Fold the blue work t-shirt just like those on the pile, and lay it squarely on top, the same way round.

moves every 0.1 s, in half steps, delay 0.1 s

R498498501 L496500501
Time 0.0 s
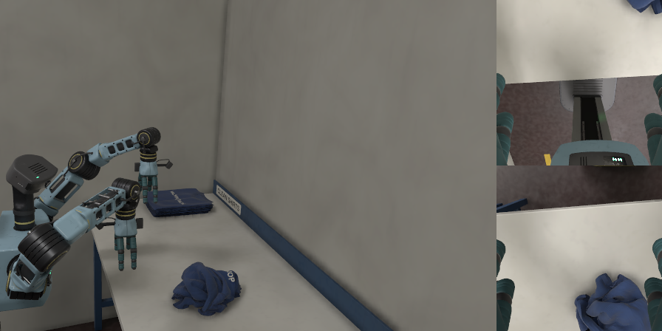C516 R418671563500600500463500593112t519434631i519566631m481566631r481434631e386633496 L419647639500600500536500407112t519566631i519434631m481434631r481566631e353629655

R498496501 L496496501
R496488501e501488502 L496488501e502490499
R496474501e501474502 L496474501e502476499
R496458501e501458502 L496458501e502460499
R496444501e501448502 L496444501e505452496
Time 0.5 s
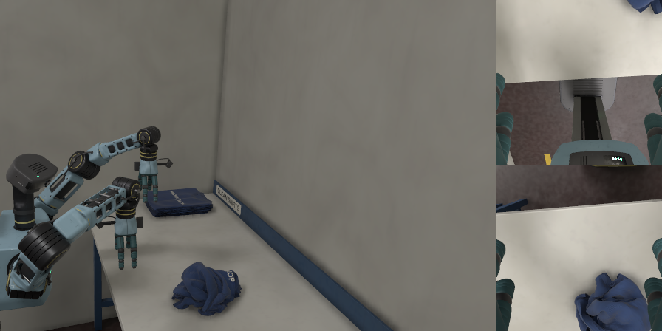C516 R418669563499600500463500593112t519434631i519566631m481566631r481434631e385631496 L419645639500600500536500407112t519566631i519434631m481434631r481566631e353628655

R498432501e500442504 L498432501e504444483
R498432501e500440504 L497432499e504442483
R498436501e501440502 L497436499e502442488
R497440499e501442502 L496440500e501444497
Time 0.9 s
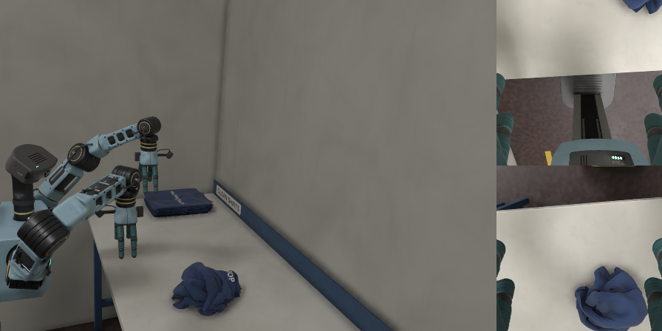C516 R418660563500600500463500593112t519434631i519566631m481566631r481434631e385623496 L419635639500600500536500407112t519566631i519434631m481434631r481566631e354619653

R496442501e501442502 L496442501e502444499
R496440501e501442502 L496442501e502444499
R496440501e501442502 L496442501e503444497
R498440501e501444502 L496442501e502444495
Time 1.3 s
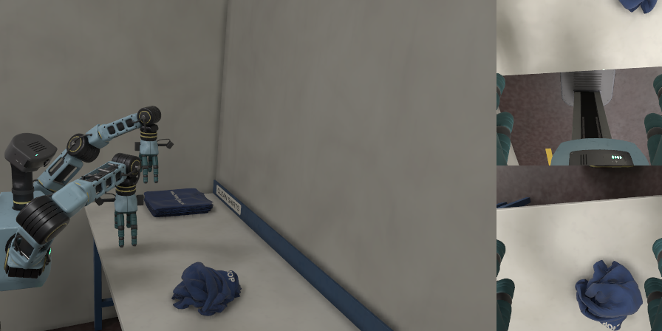C516 R418650563500600500463500593112t519434631i519566631m481566631r481434631e385613496 L418626639500600500536500407112t519566631i519434631m481434631r481566631e354610653

R498446501e503444501 L496446501e503448501
R498446501e503446501 L498446501e503448503
R496446501e503444501 L498446501e503446503
R496442501e503442501 L496444501e503446503
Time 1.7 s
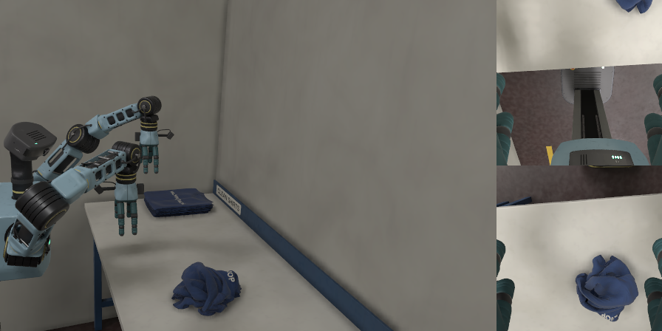C516 R418641563500600500463500593112t519434631i519566631m481566631r481434631e385604496 L418617639500600500536500407112t519566631i519434631m481434631r481566631e354601653

R496442501e501442502 L496442501e503444501
R496440500e501442502 L496440501e502444499
R496444501e502442499 L496444501e503446507
R498454501e504446499 L496454501e500444515
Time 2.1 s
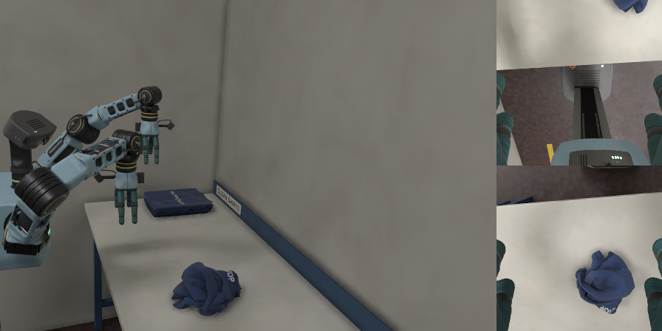C516 R418632563500600500463500593112t519434631i519566631m481566631r481434631e385595496 L419608639500600500536500407112t519566631i519434631m481434631r481566631e354591653

R498468501e504460499 L496468501e500460515
hold
hold
hold
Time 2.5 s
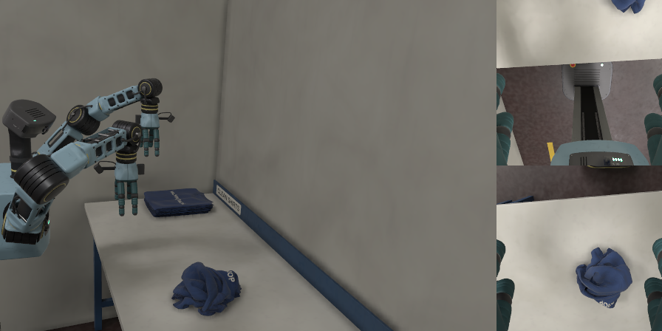C516 R418626563500600500463500593112t519434631i519566631m481566631r481434631e386588496 L419602639500600500536500407112t519566631i519434631m481434631r481566631e353584655

hold
L492506512500486500500
L487512522500472500500
L483518533500460500500
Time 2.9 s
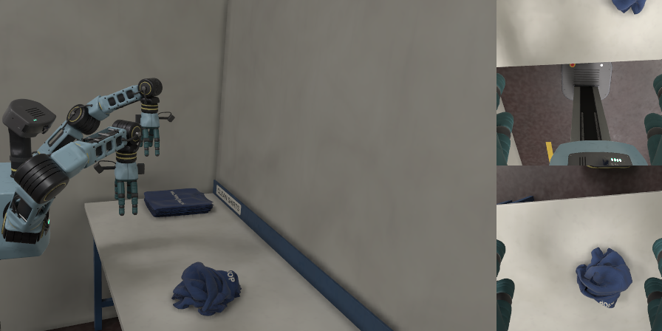C516 R418626563500600500463500593112t519434631i519566631m481566631r481434631e386588496 L418602640500600500539500408112t519566631i519434631m481434631r481566631e353584656

L482520535499456498500
L480522536500454500500
L482522535500454500500
L482522535500454500500
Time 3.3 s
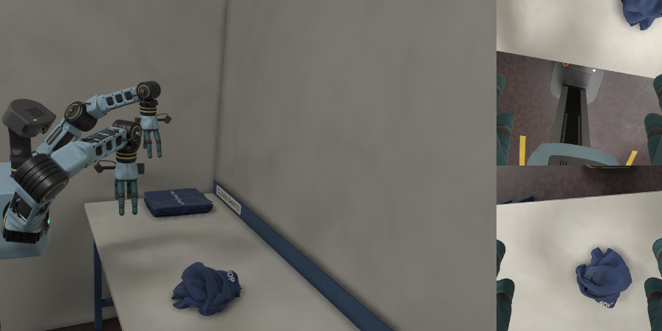C516 R418626563500600500463500593112t519434631i519566631m481566631r481434631e386588496 L416606645500600500560500420112t519566631i519434631m481434631r481566631e349582662

L482522535500456500500e474492526
L482522535500456500500e472492522
L481520533500456500500
L481520533500454500500
